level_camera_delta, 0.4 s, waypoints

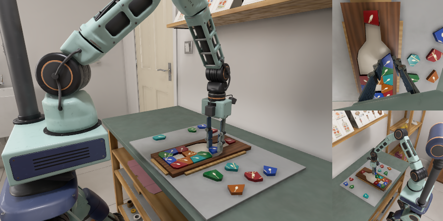R 182 356 747, 0 100 0, 70 0 -71, 35. Base. Camera 419, -1 27 96, 100 3 0

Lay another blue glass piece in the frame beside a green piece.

R503500499500503499494 B500500500
